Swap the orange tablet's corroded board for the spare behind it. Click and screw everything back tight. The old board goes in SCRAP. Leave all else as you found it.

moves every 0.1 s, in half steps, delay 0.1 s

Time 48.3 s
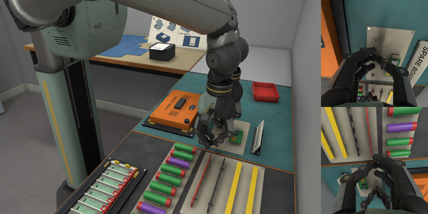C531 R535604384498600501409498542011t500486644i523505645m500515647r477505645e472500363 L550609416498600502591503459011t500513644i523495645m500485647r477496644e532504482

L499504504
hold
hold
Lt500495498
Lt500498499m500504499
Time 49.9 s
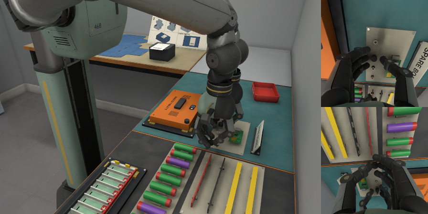C531 R535604384498600501409498542011t500486644i523505645m500515647r477505645e472500363 L550610417498600502591503459025t500522644i523481646m500479647r477481646e532505482

L498482503498510499500
L498460506498526499500i500499500r500499500
L494450523500556500500
L488456545500590500500
L487468561499608502500e508450545
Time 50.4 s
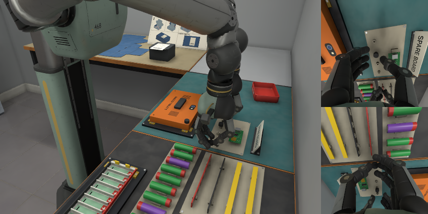C531 R535604384498600501409498542011t500486644i523505645m500515647r477505645e472500363 L549602419499600502573502432025t500522645i523480647m500479646r477480646e532498484

L485480570501614503500e517466553
R505500513 L486490573502614501500e518476554
R513500531 L484496572500616500500e516478555
R521500551 L484498572500614500500e516484557
R527500567 L483496574500614500500e518490561
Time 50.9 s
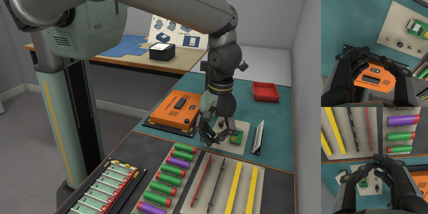C531 R537604388498600501409498542011t500486644i523505645m500515647r477505645e474500364 L545599438501600502473502404025t500522645i523480647m500479646r477480646e536486499

R531502575 L484496572502614501500e517492560
R533504576500502500500 L484498572502614501500e517496563
R525510559 L487504561502600501500e511496551
R513518534501500498500 L490514546500578500500e504496532
R504514515 L492512526500548500500
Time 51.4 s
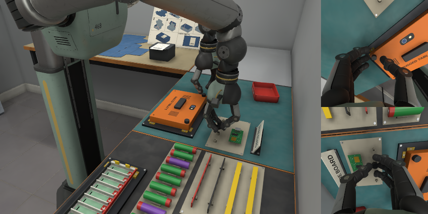C531 R545606406497600500410498543011t500486644i523505645m500515647r477505645e484503376 L542599457503600501404503471025t500522645i523480647m500479646r477480646e540484516

R499506504 L496504509502520501500
hold
hold
hold
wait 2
R497496498 L497498498
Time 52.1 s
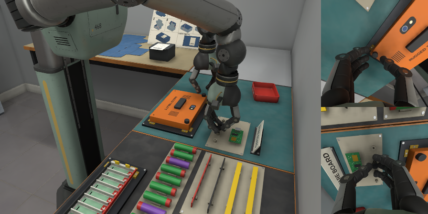C531 R545608407498600501409498542011t500486644i523505645m500515647r477505645e485504377 L542601459502600501401502486025t500522645i523480647m500479646r477480646e540483518

hold
hold
hold
R499500502
R498504503501500503500
R498508503t500505499m500489496
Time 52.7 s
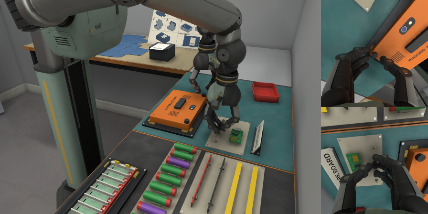C531 R545608407498600501409498542011t500486644i523505645m500515647r477505645e485504377 L542601458502600501401503486025t500522645i523480647m500479646r477480646e540483518

R498508503
R497506501
R497504501
R497504501t500507498i500499500r500499500
R497504501
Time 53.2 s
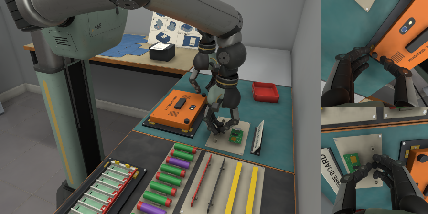C531 R545610407497600501409497542011t500485645i523505645m500514647r477505645e486505378 L542601458502600501401503486025t500522645i523480647m500479646r477480646e540483518

R497504501
hold
hold
Rt500506498m500492497
Rt500502499m500497499
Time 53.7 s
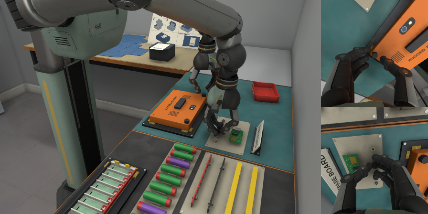C531 R545611407497600501409497542011t500486645i523504645m500514647r477504645e486506377 L542601458502600501401503486025t500522645i523480647m500479646r477480646e540483518

Rt500499500m500501500
Ri500501500r500501500
Rt500499500i500502500m500501500r500502500
Rt500499500m500501500
Rt500497500i500504500m500503500r500504500
Rt500493500i500510501m500506500r500510501
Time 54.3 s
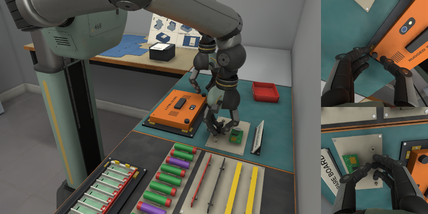C531 R545611407497600501409497542015t500483645i523505645m500516647r477505645e486506377 L542601458502600501401502486025t500522645i523480647m500479646r477480646e540483518

Rt500493499i500513501m500506499r500513501
Rt500496500i500511502m500504500r500511502
Rt500499500i500507501m500501500r500507501
Rm500499500
R498494499500502500500i500502500
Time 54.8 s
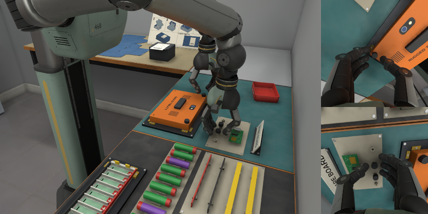C531 R545611407497600501409497542027t500477645i523519647m500522647r477519646e486506377 L542601458502600501401503486025t500522645i523480647m500479646r477480646e540483518

R498480499500510500500r500501500
R497464501500526500500
R491460503500558500500
R482464505500588500500
R474472506500602500500e483502476
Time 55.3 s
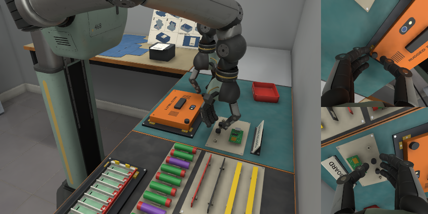C531 R544604407498600502428497569026t500478645i523520647m500521647r477520646e484504375 L542601458502600501401502486025t500522645i523480647m500479646r477480646e540483518

R468478507500606500500e482490480
R463484508500606500500e480496476
R462488510500606500500e480494479
R460494509501606503500e484494484
R460494509502608501500e485490487
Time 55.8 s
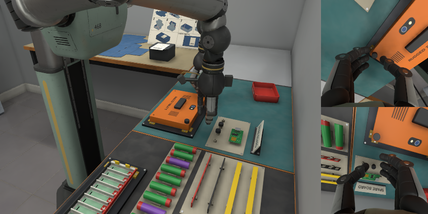C531 R535600410500600502519498598026t500478645i523520647m500521647r477520646e478503368 L541601458502600501401502486025t500522645i523480647m500479646r477480646e540483518

R459496510502606501500e483496483
R460498512502606501500e487490491
R462498510500606500500e490494493
R462498510500604500500e491506489
R467508509502592501500e495518489
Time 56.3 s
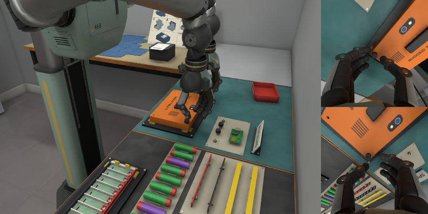C531 R525599412502600501593498536026t500478645i523520647m500521647r477520646e474500364 L542601458502600501401502486025t500522645i523480647m500479646r477480646e540483518

R475514507502574501500
R485510504500542500500
R494502501500514500500
R499498502
R499498502
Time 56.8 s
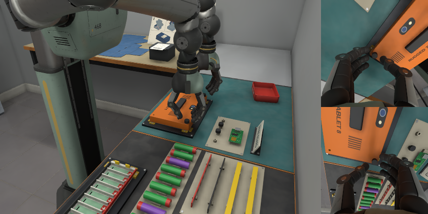C531 R520601413502600500600498492026t500478645i523520647m500521647r477520646e472504362 L542601458502600501401503486025t500522645i523480647m500479646r477480646e540483518

R499500502499500502500 L497500501
R499506502499500504500 L499506502499500502500
R501512503 L499512502497500505500
R501516503501500503500 L499516502
R499516502 L499516502
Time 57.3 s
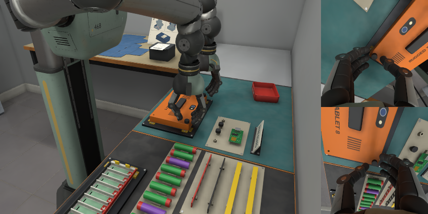C531 R521603413500600500600500492026t500478645i523520647m500521647r477520646e474505363 L541603458500600499401500486025t500522645i523480647m500479646r477480646e541484519

L499508502
R497502501
hold
hold
R499498502499500497500 L499500502502500497500t500501500
R499496502499500494500t500502500i500498500m500498500r500499500 L497496501502500494500t500498500i500502500m500501500r500501500
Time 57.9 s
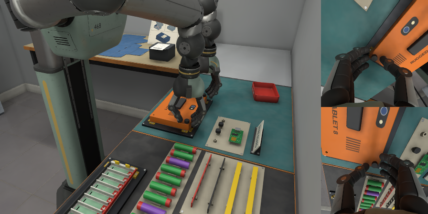C531 R520605413499600500600501491025t500478645i523520647m500521647r477520646e474506363 L541604458500600499401500486025t500522645i523480647m500479646r477480646e541486519

R499496502499500494500t500505500i500495500m500495500r500495500 Lt500495500i500505500m500504500r500505500
Li500505500
R497498501t500505500i500495500m500495500r500495500 Lt500495500i500505500m500504500r500505500
Rt500505500i500495500m500495500r500495500 Lt500495500i500505500m500504500r500505500
Rt500505500i500495500m500495500r500495500 Lt500495500i500505500m500504500r500505500
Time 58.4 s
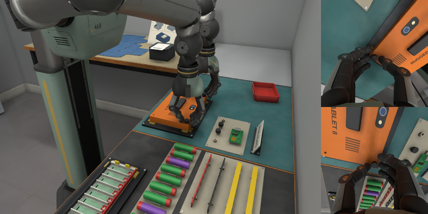C531 R521605413502600500600498491016t500483645i523516647m500516647r477516647e474506363 L541604458503600500401503486017t500518645i523484647m500483646r477484647e541485518

Rt500500499i500495500m500495500r500495500 Lt500497500i500505500m500504500r500505500
Rt500499500i500495500m500500499r500495500 Lt500500499i500505500m500499500r500505500
Ri500495500m500500499r500495500 Li500505500r500505500
Ri500495500r500495500 Li500505500r500505500
Rt500504498i500498499m500497499r500499499 Lt500496498i500502499m500502499r500501499
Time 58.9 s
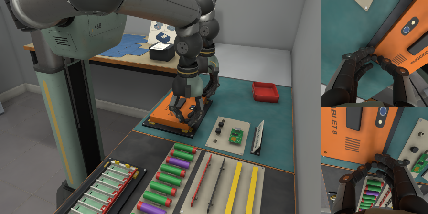C531 R521605413502600500600498491014t500483645i523508647m500515647r477509647e474506363 L541604458503600500401503486014t500516645i523492647m500484647r477491647e541485518

Rt500513495i500495498m500493498r500496498 Lt500487495i500505497m500507498r500504497
Rt500521491i500492496m500488496r500492496 Lt500479491i500508496m500511497r500508496
Rt500521489i500491495m500487495r500491495 Lt500478490i500509496m500512496r500509496
R502498501500492500500t500520490m500485494r500493496 L501498503500492500500t500481490m500514495
R502500501500450500500t500518491i500496498m500483493r500496498 L503500502500450500500t500484492m500516494e516530511
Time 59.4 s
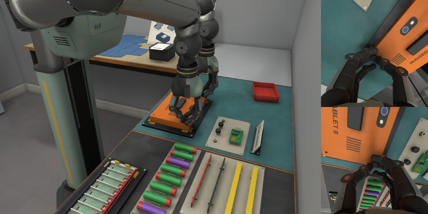C531 R520605413502600500600498492009t500489644i523499643m500515647r477500643e474506363 L541604458503600500401503486009t500510643i523501643m500484647r477500643e541485518

R503502499500406500500t500515493i500499500m500486495r500499500 L503504502500406500500m500513496r500501500
R502502501500384500500m500486495e499482504 L503504502500384500500t500488494m500513495r500501500
R503504502501382498500t500513494m500485495r500499501 L502504504501382498500m500513495
R502504504501380498500t500513493i500499500r500499500e502482508 L502504504502380501500t500487493i500501500
R502504504498382499500 L502504504502382501500m500514495r500501500
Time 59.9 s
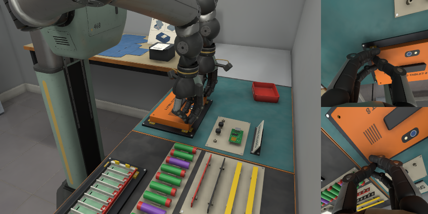C531 R520604413501600502575498566002t500495641i523497642m500515647r477497642e473502363 L541603458502600501442502418002t500505641i523504642m500485647r477503642e545492520

R501504506498382499500 L501504506500382500500t500487493i500502500
R501504506500380500500e507478517 L498504506500380500500r500501500
R498504506500380500500 L498504506502380501500t500486493m500515495e507520505
R498504506500380500500 L497504508502380501500
R498504506500380500500 L495506507502382501500e507524507
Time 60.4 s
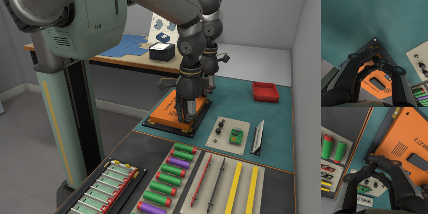C531 R521604413499600502473498596002t500495641i523496642m500515647r477496641e474495367 L542603458499600501549502413002t500505641i523506642m500485647r477504642e547499523

R497504505500380500500 L494506505502382501500r500501500e508526510
R497504505500380500500t500513493i500499500m500484494r500499500 L494506505502382501500e508526510
R495504504500380500500e510490517 L492506504502380501500e506522509
R495504504500382500500e509500511 L492506504499382502500e504516508
R493504503500382500500e508506506 L492506502499382502500e500512507
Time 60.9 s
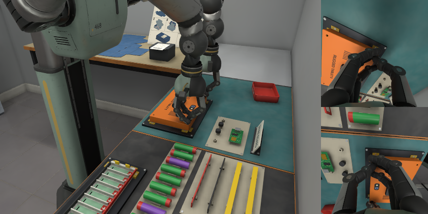C531 R521604413498600500402498517002t500495641i523495642m500515647r477496642e476489372 L542603458498600500600502506002t500504642i523506642m500485647r477505642e549504527

R494504501500380500500t500514493e507506505 L492506502501382503500e500504500
R494506501500382500500e506508502 L493506500501382503500
R496506499500382500500m500483494r500499500e505506503 L492506497500382500500
R494506498499380502500i500499500e504502505 L492506497500382500500e501508498
R495506497500380500500e503506499 L495506497499382502500e499498494
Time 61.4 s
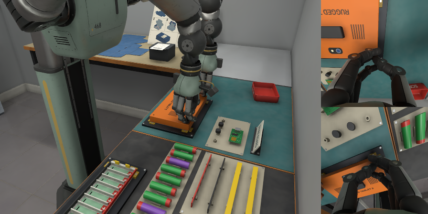C531 R521604414499600498441498419002t500496641i523495641m500516647r477495642e477489373 L542603459500600498539502592002t500504642i523506642m500485647r477505642e549506529

R497506498500380500500m500482494r500499500 L495506497499380502500
R498506496498380499500 L496506495500380500500e500500493
R498506496498390499500t500510495m500486496 L498506496500390500500e498494489
R501506496500432500500t500504498m500495498 L499506494498430499500t500494496i500494502m500510496r500494502
R502506497500478500500t500499500i500501500m500500499r500501500 L501506496t500507501i500482504m500501498r500483504
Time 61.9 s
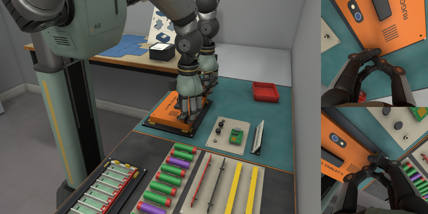C531 R520604414501600497545497411002t500496641i523494641m500516648r477494642e476486375 L541603459502600498436502577002t500504642i523506642m500485647r477505642e549505527

R501506498500496500500m500501500 Lt500517503i500476504m500495499r500476504
R501506498t500499500i500502500m500501500r500502500 Lt500518504i500480503m500494500r500480503
Rt500499500i500502500m500501500r500502500 Lt500519504
Rt500497501i500504501m500503500r500504501 Lt500519505
Rt500490502i500512502m500506499r500512502 Lt500511502
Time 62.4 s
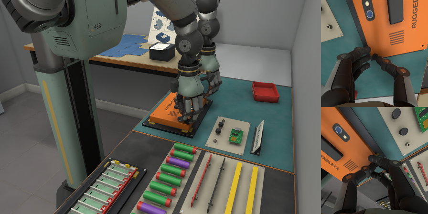C531 R520604414501600498554498416006t500494641i523495641m500517648r477495641e476485375 L542603458502600498428503570019t500517643i523481646m500480646r477481646e549505527

R501504498498518499500t500482504i500520504m500508500r500520504 L497498501500518500500t500501500
R500500500500564500500t500477505i500519504m500505500r500519504 L499496502500564500500t500497500e497486501
R498498503500602500500t500476505i500514503m500501500r500514503 L499494502500602500500
R497498501500616500500t500488502m500499499 L499494502500616500500e495480497
R500498500500618500500t500501500m500498499 L497496501500618500500
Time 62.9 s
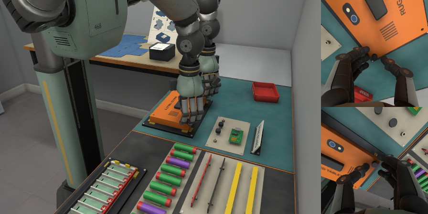C531 R521604413499600497514497401031t500475645i523516646m500524647r477516646e476488374 L542603459501600497464503593027t500524645i523480647m500480646r477479647e548503528

R500500500500618500500t500506499i500502500m500497499r500502500 L498498499500618500500e494478491
R498500499500618500500t500506500 L500500500500616500500
R498498499500618500500m500498500 L500498500500618500500
R497498501500618500500t500502500e501524488 L497498501500618500500e490476486
R499498502500616500500 L497500501500616500500
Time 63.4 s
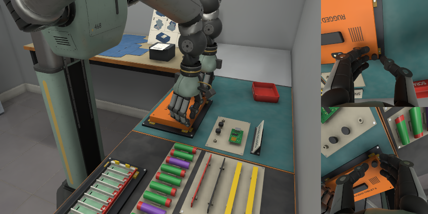C531 R521604413497600499417497445027t500477645i523520646m500521646r477520646e476496369 L542603458498600498568503573026t500523645i523480647m500480646r477479647e547497526

R498498499500618500500 L499498502500618500500
R498500499500618500500 L500498500500618500500e489474478
R499500502500616500500 L498500499500616500500
R497500501500618500500e497522491 L497498501500618500500
R497498501500616500500 L497498501500618500500e493492485
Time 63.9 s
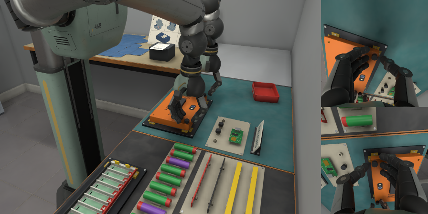C531 R521604413498600501414497551025t500478645i523520646m500521646r477520646e475503365 L542603458497600501595503470025t500523645i523480647m500480646r477479647e544490521

R497498501502616501500e496504495 L499498502498616499500e502506494
R497498501502616501500e497498498 L499500502498616499500e503508495
R499498502500618500500 L498500503500618500500
R499500502500620500500e497518493 L497498501500618500500e500502493
R497500501500618500500e500498500 L498498499500618500500
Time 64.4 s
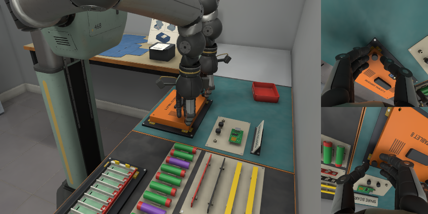C531 R521604413500600502507498600025t500478645i523520646m500521646r477520646e473505362 L542603459500600502515502401025t500523645i523480647m500480646r477479647e542488519

R497500501500616500500t500503500i500498500m500498500r500498500e501496503 L499500502500616500500t500496500i500503500m500502500r500503500e498496496
R498498503500618500500t500505500i500496500m500496500r500496500 L498498503500618500500t500494500i500505500m500505500r500505500
R498498503502618501500t500505500i500496500m500496500r500496500e503500502 L496498502500618500500t500494500i500505500r500505500e502504504
R497502501502618501500t500505500i500496500m500496500r500496500e504494505 L497502501500618500500t500494500i500505500m500505500r500505500
R499502502500598500500t500505500i500496500m500496500r500496500 L499504502500598500500t500494500i500505500m500505500r500505500
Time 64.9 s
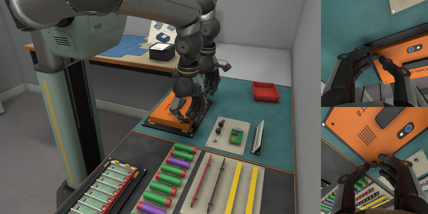C531 R521604413502600501593498536019t500481645i523517646m500518646r477517646e473505362 L541603458502600502417503444017t500518645i523484647m500483646r477483647e542487518

R499502502500552500500t500505500i500496500m500496500r500496500 L500500500498552499500t500494500i500505500m500505500r500505500
R497500501500516500500t500500499i500496500m500496500r500496500 Lt500499499i500505500m500499500r500505500
Rt500499500i500496500m500501500r500495500 L499500502500502500500t500500499i500505500r500505500
Ri500496500 Li500505500m500500499r500505500
Ri500495500r500495500 Li500505500r500506500
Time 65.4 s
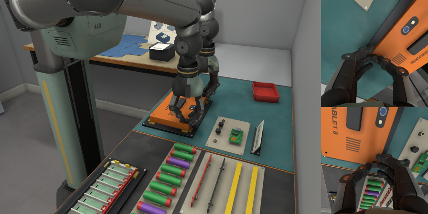C531 R520604413502600500600498491013t500484645i523512646m500515647r477512646e474506363 L541604458503600500401503486014t500516646i523491647m500484647r477490647e541486518

R499500502i500495500r500495500 Lt500496498i500501499m500502499r500501499
Ri500495500r500495500 L499500502500498500500t500492497i500501498m500504499r500501498
R499498502500496500500t500503499i500500499m500498500r500500499 L499500502500496500500t500489496i500502498m500506499r500502498
R499498502498478499500t500507498i500499499m500497499r500499499 L499498502500478500500
R500498500498436499500t500510496i500498498m500495498r500498498e499488502 L500498500500436500500m500506498
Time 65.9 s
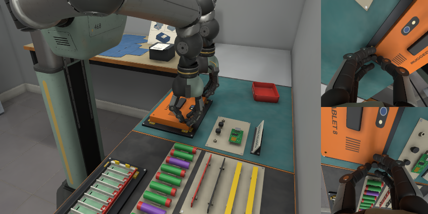C531 R520605413502600500600498492014t500483645i523506646m500516647r477505646e474506363 L541604458503600500401503485012t500514645i523495645m500485647r477495645e541486518

R500498500500400500500m500495498 L502500501500400500500
R500498500500386500500i500498499m500494498r500498499e498480503 L502500501500386500500i500501500m500507497
R502498501501384498500t500508497 L501500503500384500500
R501498503500382500500e503480509 L501500503500382500500
R501498503498382499500 L501500503501382498500
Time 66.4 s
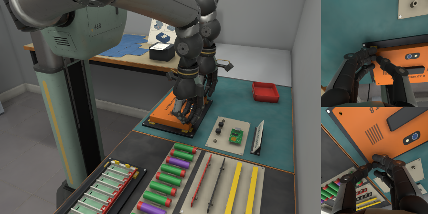C531 R520605413501600502570498571011t500486644i523504644m500515646r477504645e473502363 L541604458501600502448502415011t500513644i523496645m500485647r477496645e544492520

R501498503498382499500e507478515 L499500504501382498500e508524506
R499498504500382500500 L498500503500384500500
R499498504500382500500e510476521 L498500503500382500500
R499498504500382500500 L498500503500382500500
R498498503500382500500 L497500505500382500500
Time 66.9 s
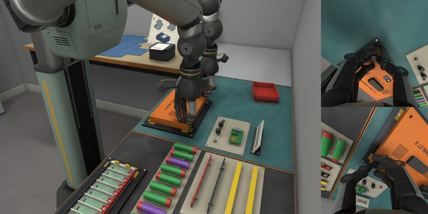C531 R521605413499600502467497594011t500487644i523504644m500515646r477503644e474496367 L542604458499600502554502416011t500513644i523497645m500485646r477496645e547499523

R498498503500382500500e510476524 L497500505500382500500m500508498e506524512
R497498505498382499500m500493498 L495500504500382500500
R497498505498382499500e507488517 L495500504500382500500e505516506
R496500502500382500500 L494500501499384502500e499498504
R496500502500382500500e504506501 L494500501500384500500t500493497m500508497
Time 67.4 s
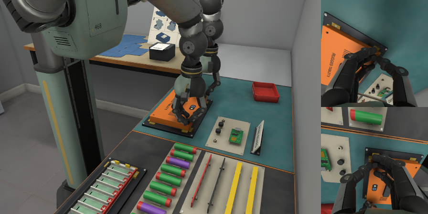C531 R521605413497600500401497511011t500487644i523504644m500515647r477503644e476490373 L542604458498600499599502513011t500513644i523497645m500485647r477496645e549505527

R496498502500382500500 L494500501500382500500
R497500501500382500500e503504499 L496500499499382502500e502510504
R497500501500382500500e501504498 L496500499499382502500e498496499
R496500499500382500500 L496500499500382500500
R496500499498384499500e500500500 L496500499500384500500e501506496
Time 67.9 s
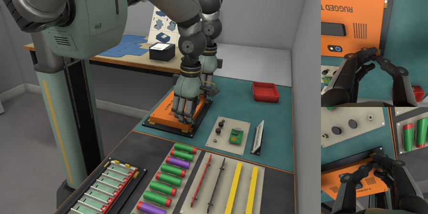C531 R521605414498600498448497415011t500487644i523504644m500516647r477503644e477489373 L542604459499600497532503595011t500513644i523497645m500485647r477496645e549505529

R498500499498382499500 L497500498500382500500e498492492
R498500499500382500500 L497500498500382500500
R498498499501402498500t500504498m500495498 L497500498500402500500t500496499m500505499
R498500499501448498500t500501500m500499500 L498500499500446500500t500499500m500501500
R500500500500486500500t500499500i500501500m500501500r500501500 Lt500501500i500499500m500499500r500499500
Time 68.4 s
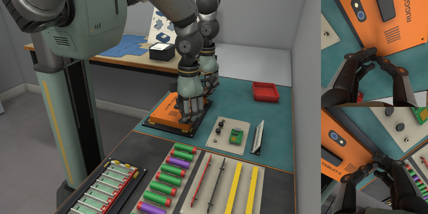C531 R520605414501600497549497413011t500487644i523504644m500516647r477503644e476486375 L541604459502600498433503574011t500513644i523497645m500484647r477496645e549507528

hold
Rt500499500i500502500m500501500r500502500 Lt500501500i500498500m500499500r500498500
Ri500502500m500501500r500502500 Li500498500m500499500r500498500
R498498499t500496500i500505500m500504500r500505500 Lt500504500i500495500m500496500r500495500
Rt500491500i500512501m500507500r500512501 Lt500509500i500488501m500493500r500488501
